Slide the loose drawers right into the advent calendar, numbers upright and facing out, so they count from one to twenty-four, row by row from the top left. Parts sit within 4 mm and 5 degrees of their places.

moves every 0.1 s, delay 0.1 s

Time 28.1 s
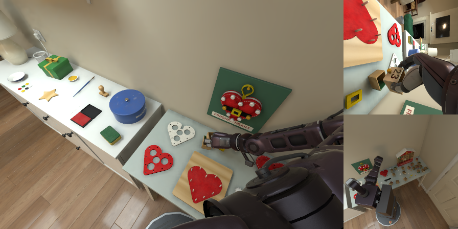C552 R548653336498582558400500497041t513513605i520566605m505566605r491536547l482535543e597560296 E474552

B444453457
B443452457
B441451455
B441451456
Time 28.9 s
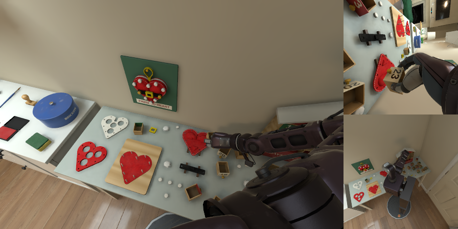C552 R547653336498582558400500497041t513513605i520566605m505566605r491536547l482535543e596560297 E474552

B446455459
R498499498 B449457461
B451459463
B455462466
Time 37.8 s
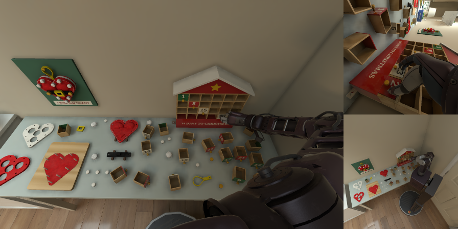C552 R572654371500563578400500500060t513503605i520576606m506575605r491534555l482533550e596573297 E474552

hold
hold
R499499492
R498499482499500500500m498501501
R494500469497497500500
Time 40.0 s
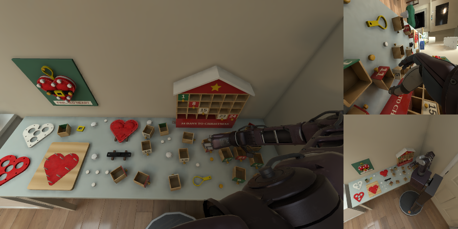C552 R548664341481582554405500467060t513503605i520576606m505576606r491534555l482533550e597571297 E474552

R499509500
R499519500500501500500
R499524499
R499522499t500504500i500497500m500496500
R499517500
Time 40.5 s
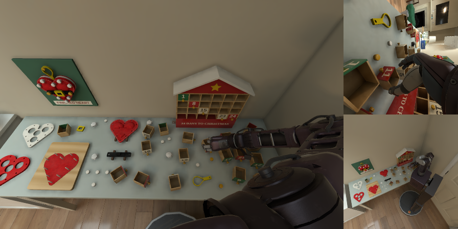C552 R548670341481582554405500468060t513503605i520576606m505576606r491534555l482533550e595576297 E474552

R499511500e494508503
Ri500501500
R499501500t500507500i499498500m500496499r500500499l500500499
Rt499502500i500501500m500499500r500499500l501500500
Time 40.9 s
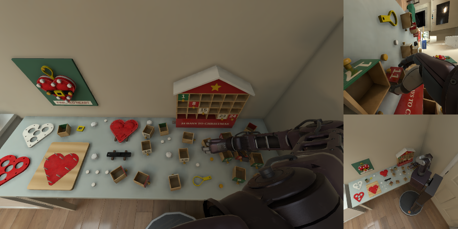C552 R548675341481582554405500468053t513507605i520573606m505572606r491534555l482533550e592580298 E474552

Rt500507499i500497499m500496499r500500499l500500499
Rt500504499i500492499m500495500r500500501l500500501
Rt500504500i500491500
Rt500498500i500495500m500501500
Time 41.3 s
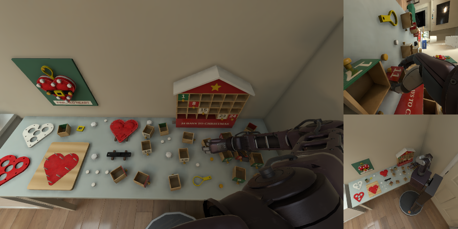C552 R548675341482582554405500468044t513513604i520570605m505569605r492534555l482533549e592580298 E474552

Rt500507500i500499500m500499500r500500499
Rt501515498i499497500m500495499r500500497l501500498
Rt501521496i499494499m500491498
Rt501518497i499492499r500500497l501500498
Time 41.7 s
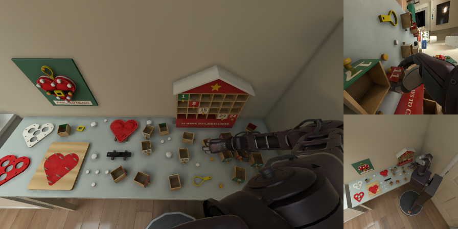C552 R548675341482582554405500468042t513513604i520568605m505568605r492534555l482533550e592580298 E474552

Rt501518497i499490499m500490498l501500498
Rr500500498
Rr500500498l500500498
hold
R499494500r500500498l500500498
R498485500
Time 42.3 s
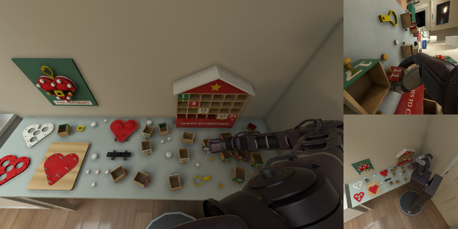C552 R548675341482582554405500468041t513514605i520568605m506567605r492534550l482533546e592580298 E474552

R494473502500501500500
R486464505500503500500i500491499r500501498l500501498
R476460510500505500500
R467460516500507500500
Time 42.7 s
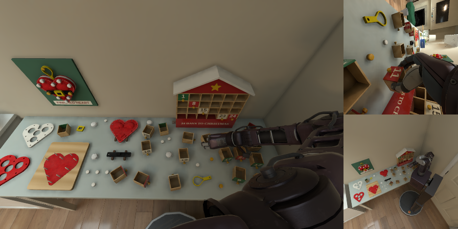C552 R545664343483582555404500471041t513514605i520567605m506567605r492534548l482534544e595573298 E474552

R470460519500509500500
R484457519500512500500
R507456515501513500500t501519496r500501499l500501500
R528461509501511500500
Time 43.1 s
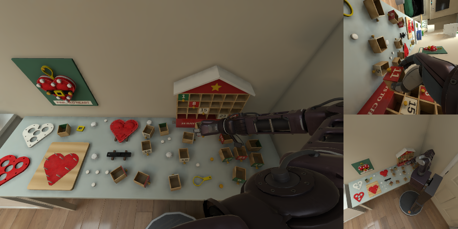C552 R536647350491582556401500485041t513514605i520567605m506567605r492534548l482534543e597564300 E474552

R544468504500509500500
R549474502500507500500
R547479504500506500500
R540483510500505500500
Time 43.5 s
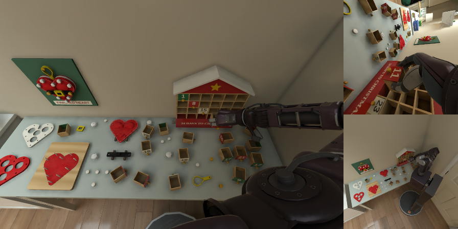C552 R554635352499582558400500497041t513514605i520567605m506567605r492535547l482535543e603551292 E474552

R529488515
R518493517
R508497515
R502498511
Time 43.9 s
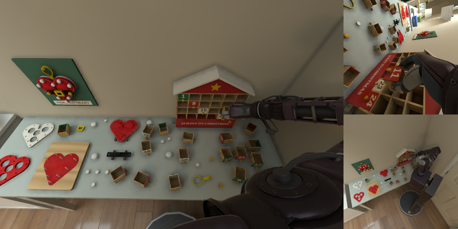C552 R565631358500582557400500500041t513514605i520567605m506567605r492535547l482535543e604547290 E474552

R499499506500501499500
hold
Rt502519496i499491499r499501500
hold
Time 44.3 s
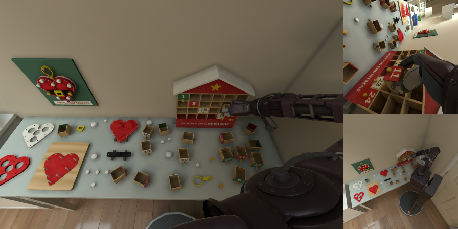C552 R565630360501582557400501501041t513514605i520567605m506567605r492535547l482535543e604548291 E474552

hold
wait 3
R499499501
R500499502500499501500
R500499503501498501500
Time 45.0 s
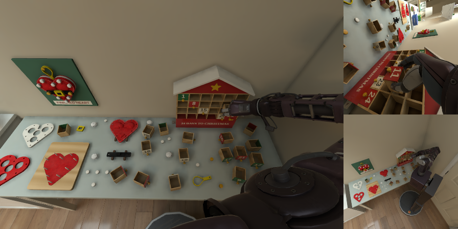C552 R565630360501582557400501501041t513514605i520568605m506567605r491536547l482535543e604548291 E474552

R500499504501498501500
R499499505501498501500
R499499505
R499499505
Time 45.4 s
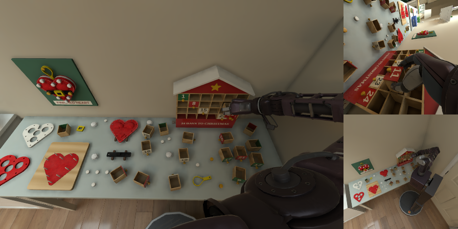C552 R566630362499581558400499498041t513514605i520568605m506567605r491536547l482535543e603549292 E474552

R499499506
R499499506
R499499505
R499500505
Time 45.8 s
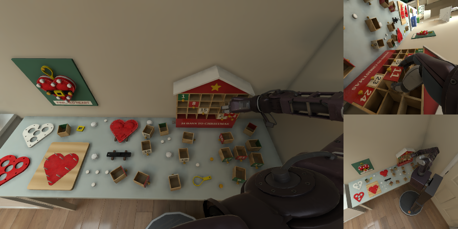C552 R565630364498581558400499498041t513514605i520568605m506567605r491536547l482535543e603550293 E474552

R499500505
R499499506
R499499506
R499499505
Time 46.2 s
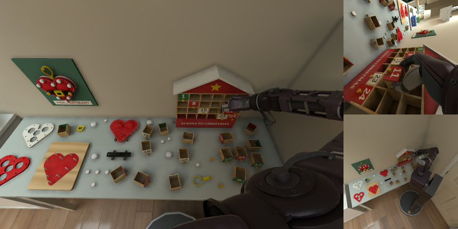C552 R566630367498581558400499498041t513514605i520568605m506567605r491536547l482535543e602552294 E474552

R499499505
R499499506
R499499506
R499499506
